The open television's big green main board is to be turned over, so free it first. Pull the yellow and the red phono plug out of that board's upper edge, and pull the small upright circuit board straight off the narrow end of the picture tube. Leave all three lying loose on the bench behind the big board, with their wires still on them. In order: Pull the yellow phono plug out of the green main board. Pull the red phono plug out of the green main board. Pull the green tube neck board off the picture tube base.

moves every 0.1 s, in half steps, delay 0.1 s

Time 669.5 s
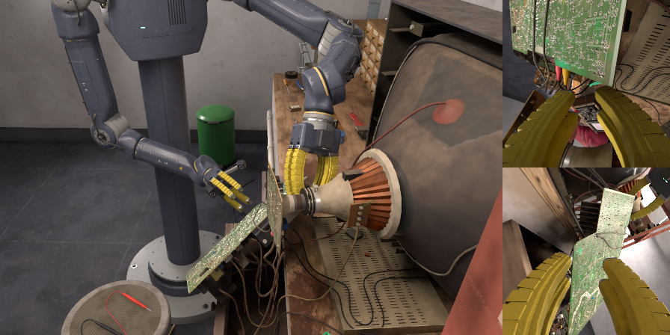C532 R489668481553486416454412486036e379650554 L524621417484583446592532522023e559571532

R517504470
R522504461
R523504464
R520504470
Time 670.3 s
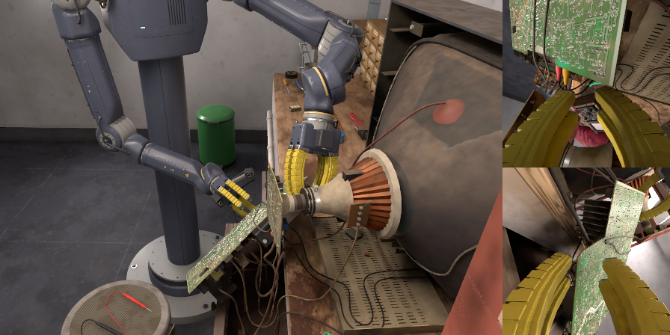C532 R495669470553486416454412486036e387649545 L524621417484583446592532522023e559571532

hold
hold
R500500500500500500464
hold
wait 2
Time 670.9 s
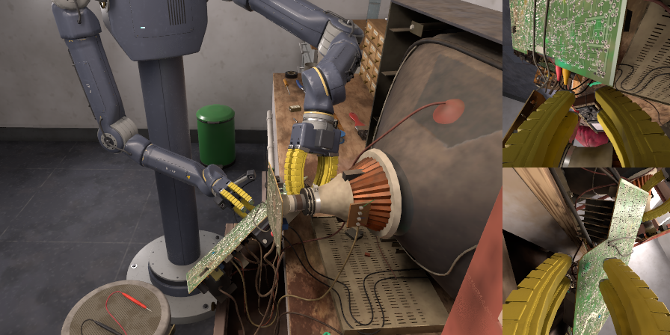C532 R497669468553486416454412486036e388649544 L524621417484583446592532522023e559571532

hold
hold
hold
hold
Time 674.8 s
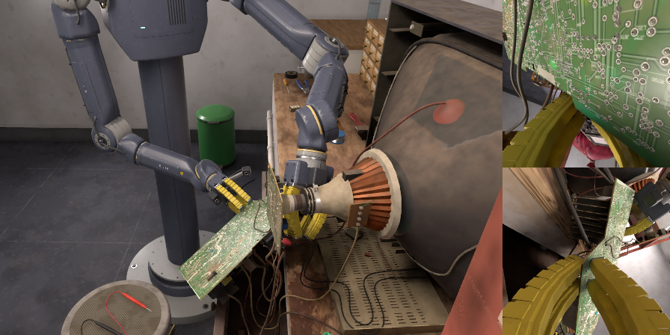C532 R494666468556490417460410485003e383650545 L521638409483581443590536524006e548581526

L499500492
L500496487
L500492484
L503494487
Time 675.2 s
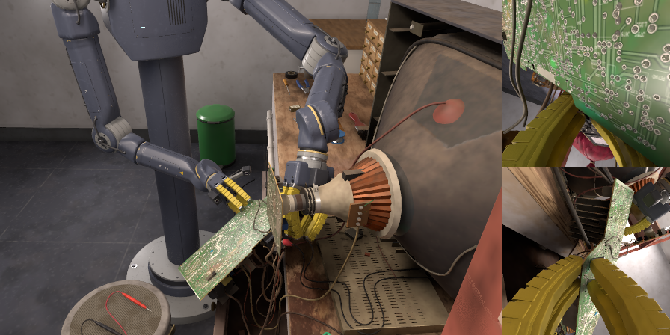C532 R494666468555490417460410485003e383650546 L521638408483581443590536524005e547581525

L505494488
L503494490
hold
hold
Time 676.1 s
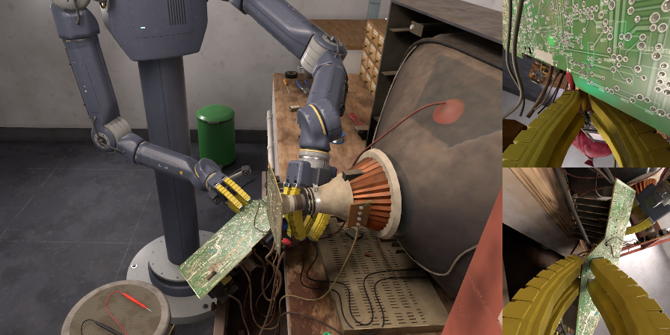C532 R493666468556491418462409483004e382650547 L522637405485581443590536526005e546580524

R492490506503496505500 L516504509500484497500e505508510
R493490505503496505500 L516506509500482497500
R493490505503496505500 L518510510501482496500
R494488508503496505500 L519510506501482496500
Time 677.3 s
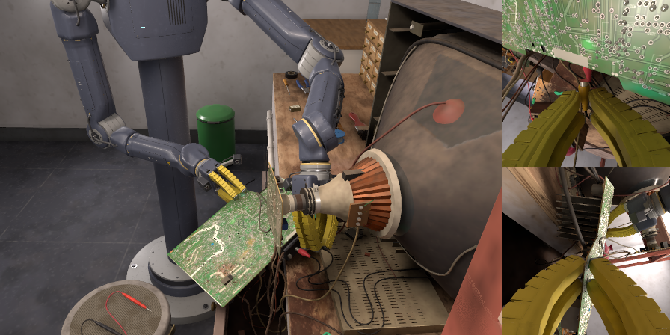C532 R489658470563503423477405477002e375650555 L530646407500584445580533551005e544583524

R495490496503498503500e482502474 L499522492505500510500
R497494497502496504500e482500472 L500518494504500508500
Re489500482 L498510496
hold
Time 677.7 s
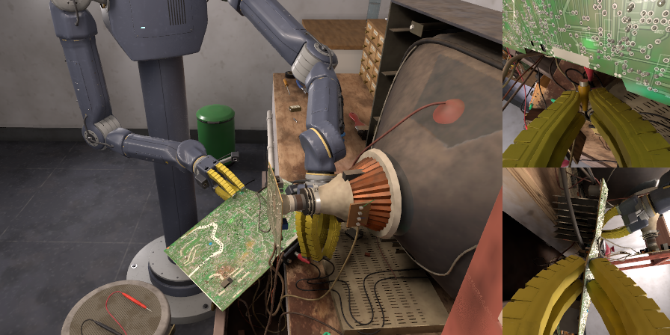C532 R489656469565506424480405476002e372651551 L531651406494586448577536552005e539584521

R500500500 L503500500500500500500
hold
R500500500501500498500
hold
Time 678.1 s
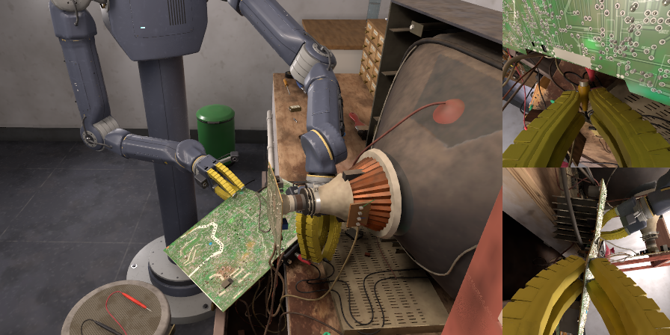C532 R489656469565506425481405476002e372651550 L531652406494586449577537552005e539585521

hold
L502502488501498498500
L505504478504494495500
L505510475506490492500
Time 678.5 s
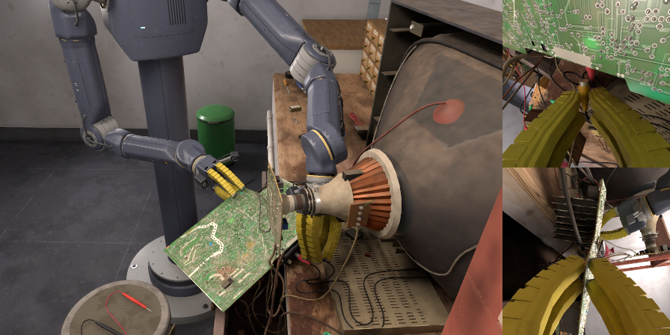C532 R489656469565506424481405476002e372651550 L531652405494586449577536552005e538584520

L508520481508488491500
L509528489506488492500
L507526495504490493500
L504518501
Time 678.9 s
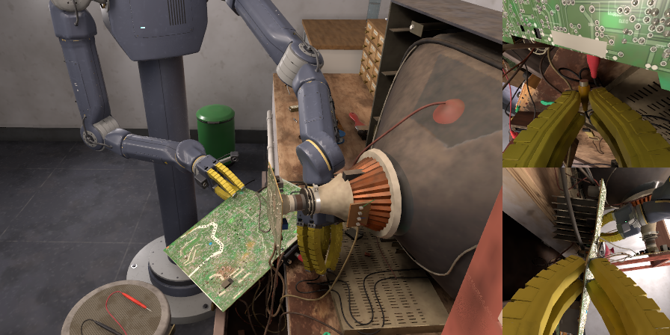C532 R489656469565506424481405476002e372651550 L532655401502588453575530559005e528582512

L502508501501498498517
hold
hold
hold
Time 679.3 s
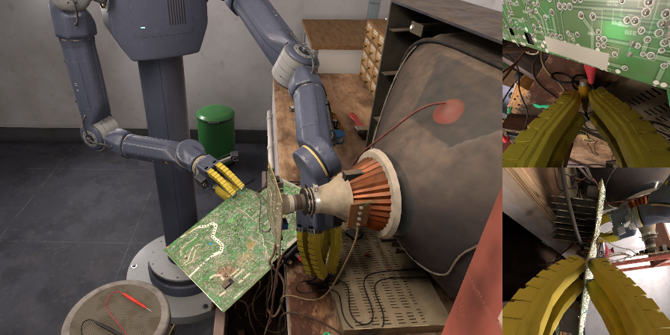C532 R489656469565506424481405476002e372651550 L533658401505589454574528562005e526583511

hold
hold
hold
hold
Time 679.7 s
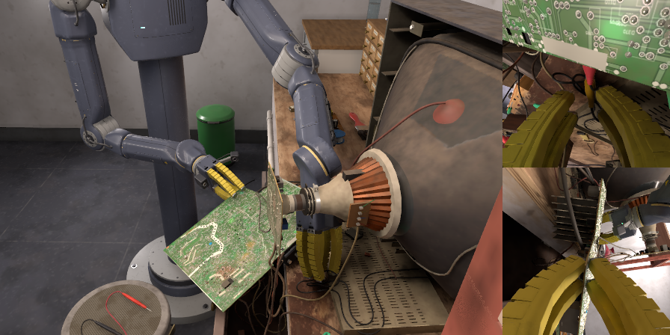C532 R489656469565506424481405476002e372651550 L533658401505589454574528562024e526583511

hold
hold
L499482507500502497500
L499466517
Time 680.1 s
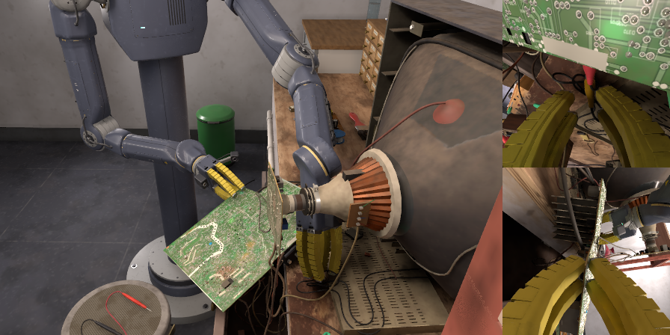C532 R489656469565506424481405476002e372651550 L533658401505589454574528562024e526583511

L496462523504508495500
L492472525508514494500
L486480525512522492500
L485484527515526489500
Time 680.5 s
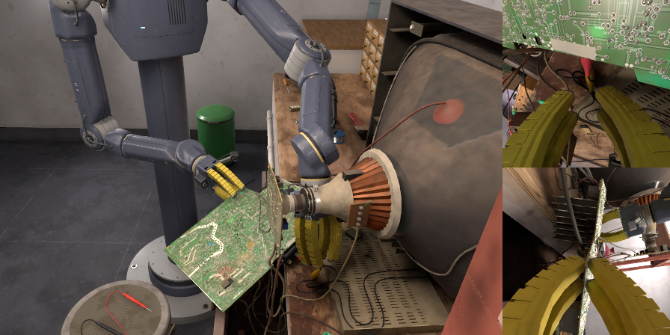C532 R489656469565506424481405476002e372651550 L532651405506589456578524558024e535580515

L482486527517528486500
L484490525517526486500
L491494516512518492500e498490496
hold
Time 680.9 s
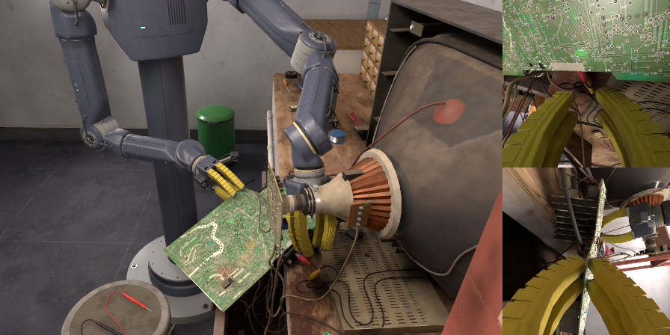C532 R489656469565506424481405476002e372651550 L529648411507593464589510544024e538575515

hold
hold
L498512496499498502497
L497526495498496506500
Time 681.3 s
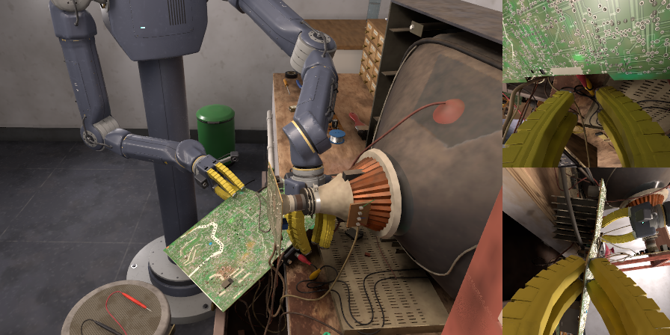C532 R489656469565506424481405476002e372651550 L528648411507594466591508541024e537575515

L497536495498496506500
L497534495498498506500
L497530495498498506500
L498528496
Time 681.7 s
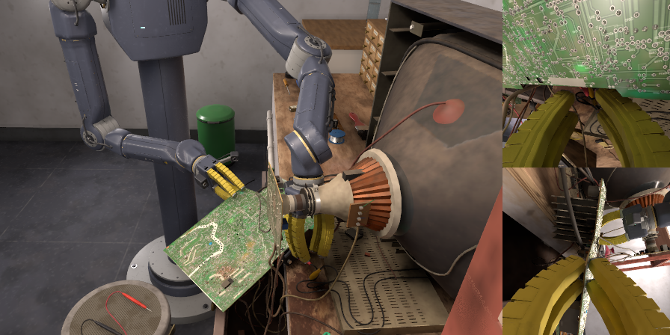C532 R489656469565506424481405476002e372651550 L528654410504594465589512543023e534579514

L498522496499498502500
L497516495
L500510497
hold
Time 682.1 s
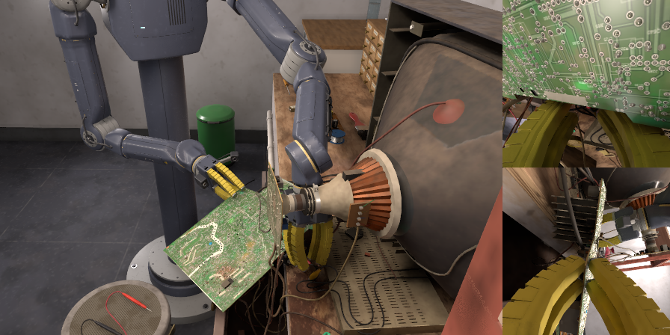C532 R489656469565506424481405476002e372651550 L527659409502593464589514544023e531581513

hold
L500500500500500500477
hold
hold
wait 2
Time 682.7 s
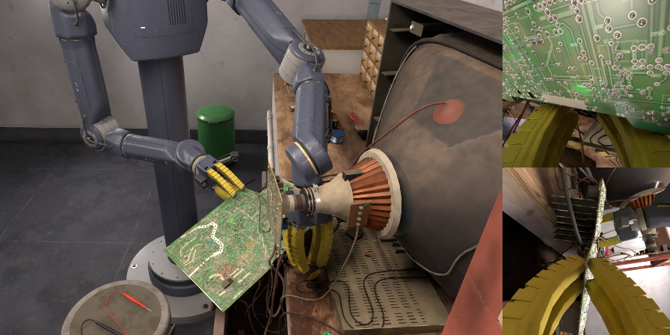C532 R489656469565506424481405476002e372651550 L527660409503593464588514544023e530582513

hold
hold
hold
L500500500
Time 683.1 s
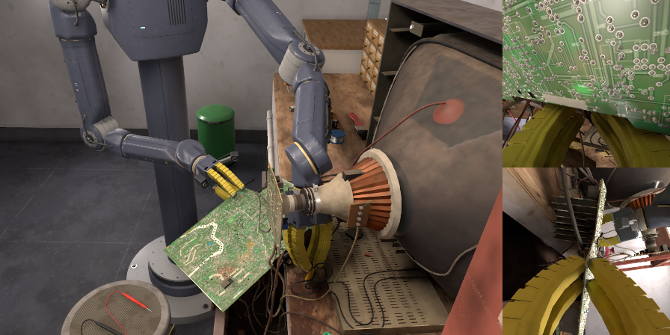C532 R488656469565506424481405476002e372651550 L527660409502593465588515545007e530582513

hold
hold
hold
hold
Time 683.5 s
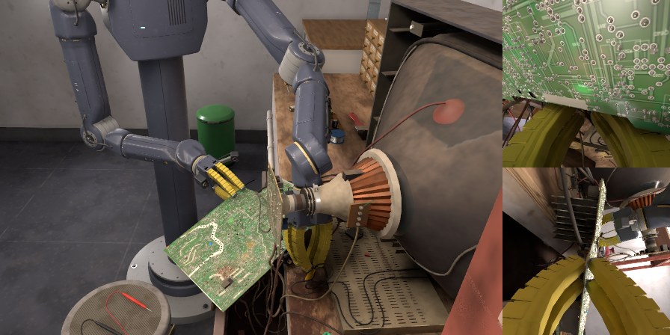C532 R488656469565506424481405476002e372651550 L527660409503593465588515545007e530582513

L504498495498504499500
L506498492
L510498488
L514496486
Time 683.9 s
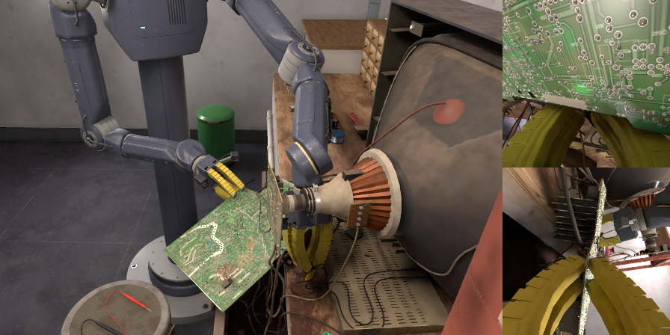C532 R489656469565506424480405476002e372651550 L527660409502593464589515544007e530582513

L516494485
L517494486
hold
hold
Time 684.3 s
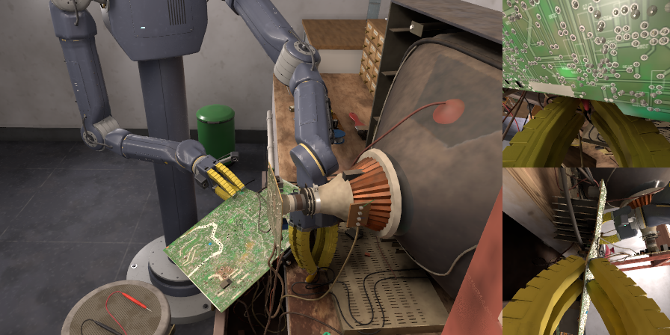C532 R489656469565506424480405476002e372651550 L530659406502593464589515543006e526581511

hold
hold
hold
R500498497500498500500e492500485 L504500498
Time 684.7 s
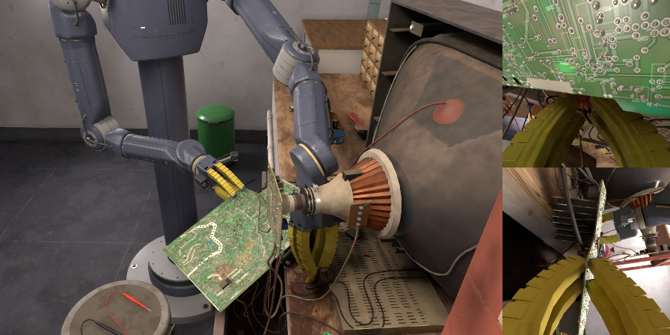C532 R488656469565506424480405476002e372651550 L530659406502593464589514543006e526580510

R498494496e485500471 L507502495500498500500
R496492492500498500500e481500460 L507504495500496497500
R498492493500496503500e479498456 L505506497500496497500
R496490492502496504500e479496451 L507506498500496497500
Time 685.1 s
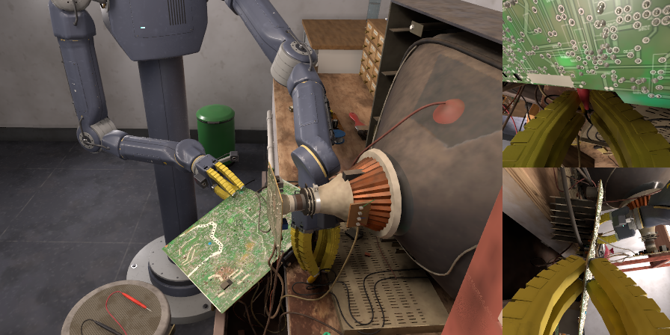C532 R488655469566506425481405476002e370650546 L531659405503593464589514544006e524580510

R498494493e480496449 L506510500501496498500
R498496496502498501500e484494457 L503510503503496497500
R501494496502498501500e490496468 L502510504
R501494496e493498481 L503506503
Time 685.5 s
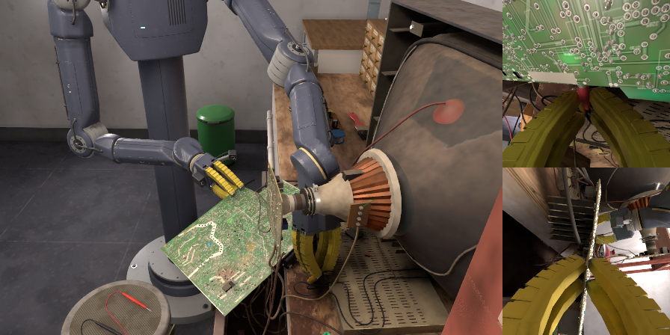C532 R488654468567508426484404475001e366650537 L532661405506593465587512547006e522580509

R500496497 L502504501500500500517
hold
hold
hold
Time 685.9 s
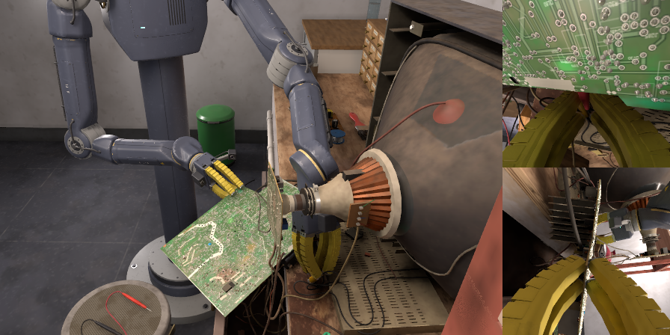C532 R488654467567509426484405475001e365649535 L532661406507593465587512547009e522581509

hold
hold
hold
hold
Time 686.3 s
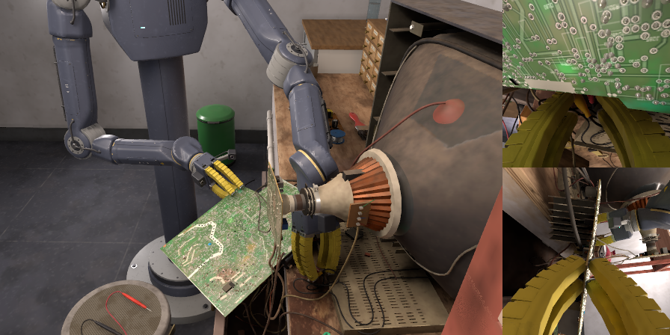C532 R488653467567508426484404475001e365649535 L532662406506593465587512547024e522581509

hold
hold
L500486503
L499476507
L500480506e532486509
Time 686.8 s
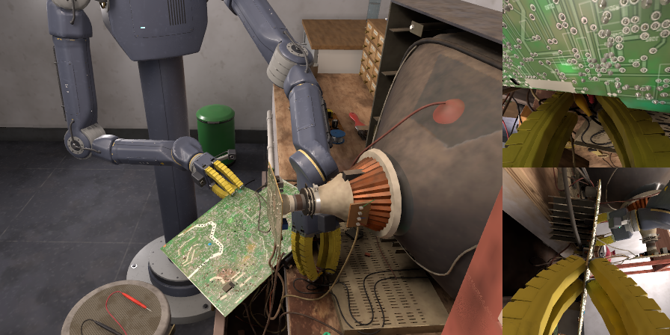C532 R488653467567508426484404475001e365649535 L532661406506593465587512547025e523581509

Le514480499
Le506476492
Le505470491
Le506458487
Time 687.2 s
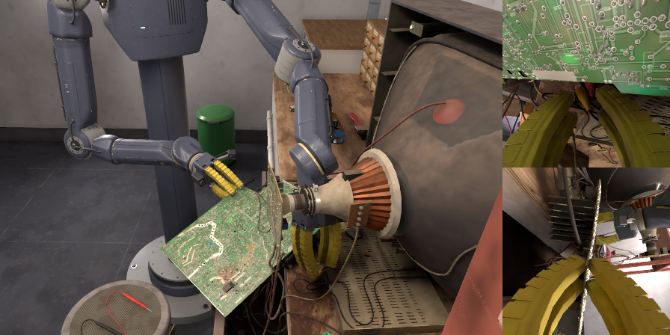C532 R488653467567508426484404475001e365649535 L532658406507593465587512547025e527579510

Le506448484
Le503452484
Le500464487
Le496470489
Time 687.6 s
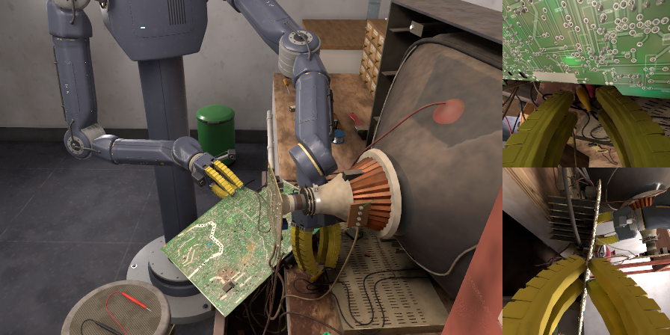C532 R488653467567508426484404475001e365649535 L532659407507593465587512547025e527572508

Le495470488
Le492470488
Le490472487
Le489472488
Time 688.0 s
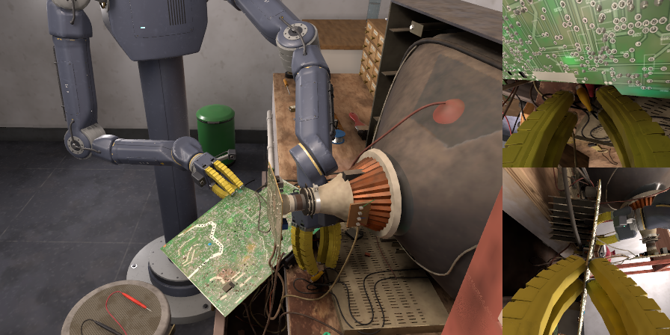C532 R488653467567508426484404475001e365649535 L532659407506593465587512547025e526567506

Le488476487
Le480468483
Le476460479
L503484503498500499505e489454485
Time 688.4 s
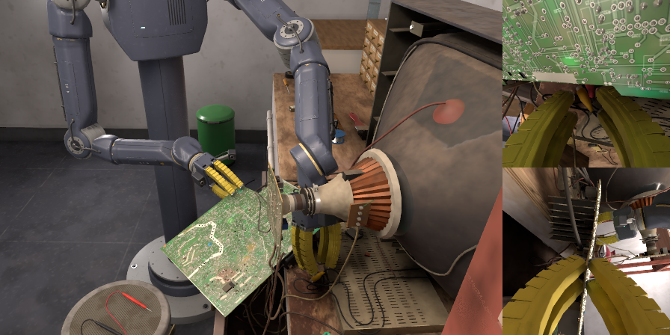C532 R488653467567508426484404475001e365649535 L532659407506593465587512547025e525565504

L502468513e521446500
L499450520496500505500e557432517
L487438528487504515500
L477432533478506526500
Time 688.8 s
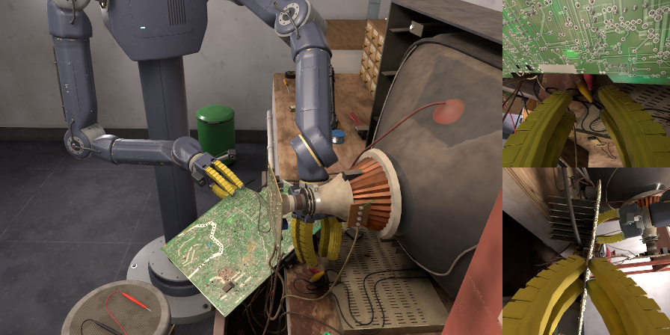C532 R488653467567508427484404475001e365649535 L532653409506593463587513547031e529553504

L465422541472498542500
L454414545472486558500
L451414542476478566500
L452424535481472568500
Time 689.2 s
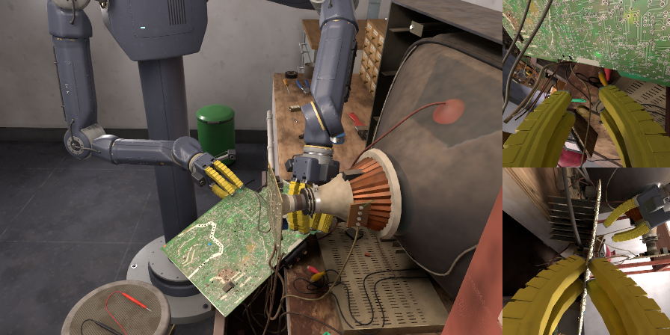C532 R488653467567509427484405475001e365649534 L527640415488585449582538544031e550538517

L455438528489468569500
L459450520493466570500
L461458515496464570500
L466464513500464568500
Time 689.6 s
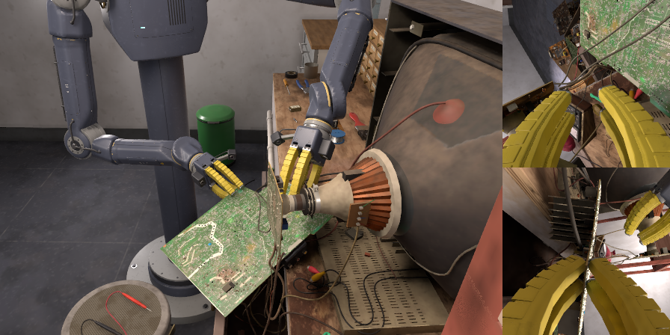C532 R488653467567508427484405475001e365649535 L517624423462565434538576553031e564541531

L467464511503464568500
L470468511506462568500
L471468509507460566500
L474470509508460565500e510524519
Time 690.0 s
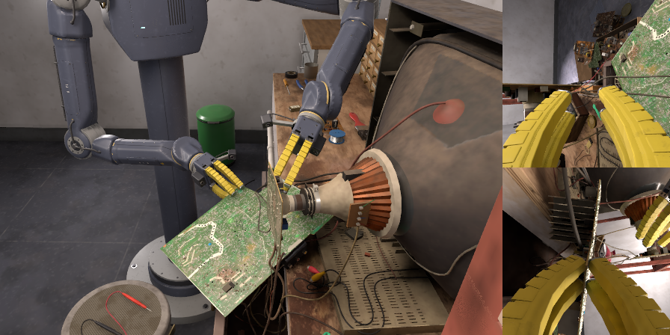C532 R488653467567508426484404475001e365649535 L510617425455546423484580558031e569547538

L478472507508460565500e509530518
L480476504508458562500e504530511
L480478502509456560500e497528503
L484484500509454557500
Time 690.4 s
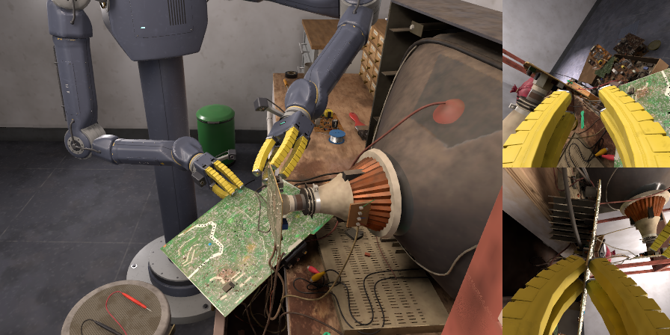C532 R488653467567508426484404475001e365649535 L505611427462532413435557550031e570550541

L487486497506450555500
L487488494504446551500
L491492489498442546500
L493496484493438539500
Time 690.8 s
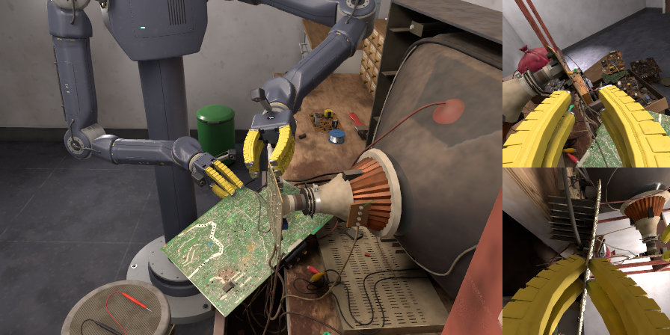C532 R488653467567508426484404475001e365649535 L502607426483526405405522523031e568559539

L497500485488446527500
L499502486484458515500
L502502491489474507500e465550486
Le484518491
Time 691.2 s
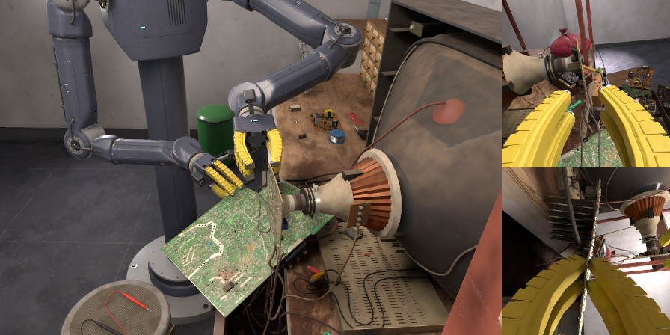C532 R488653467567508426484404475001e365649535 L502607424511521403401503489031e558577534

hold
hold
L502504479497500500500
L507508458
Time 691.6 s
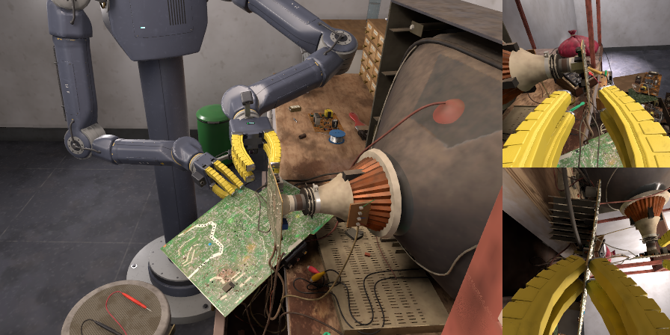C532 R488653467567508426484404475001e365649535 L502607423519518403402500481031e556579533

L510508448
L509506452
L508508457
L505508463
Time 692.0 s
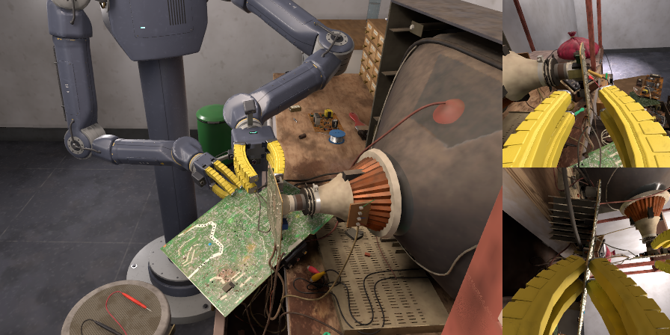C532 R488653467567508426484404475001e365649535 L503609413519517403402500481031e553579529

L506504468e487488481
L506504474
L503502484
hold
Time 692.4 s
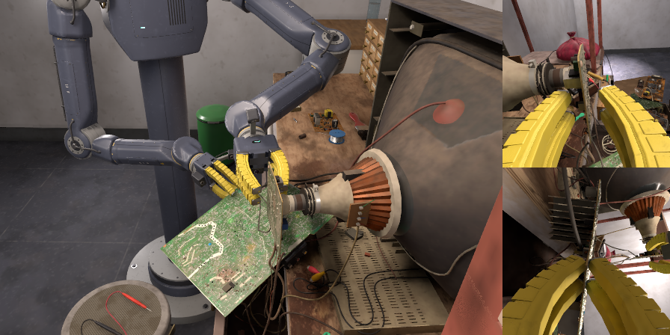C532 R488653467567508426484404475001e365649535 L505610406519517403402500481031e549577525

hold
L500500500500502500469
L500500500
hold
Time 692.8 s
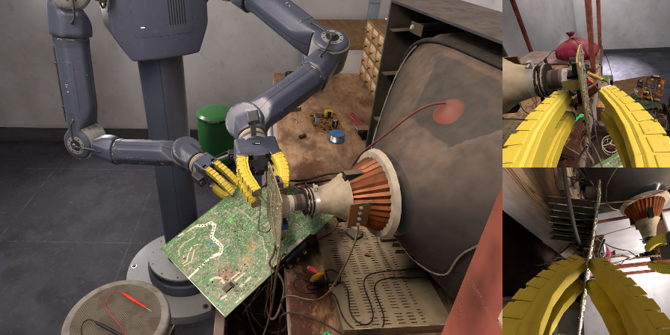C532 R488653467567508427484404475001e365649535 L505610406518517403402500482031e549577525

hold
hold
hold
hold
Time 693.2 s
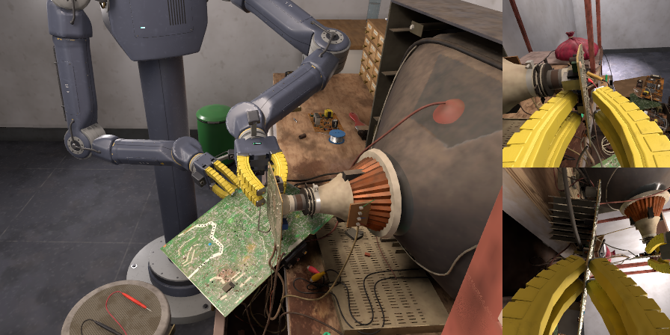C532 R488653467567508427484404475001e365649535 L505610406518517403402500482009e549577525

hold
hold
hold
L496500499500498500500
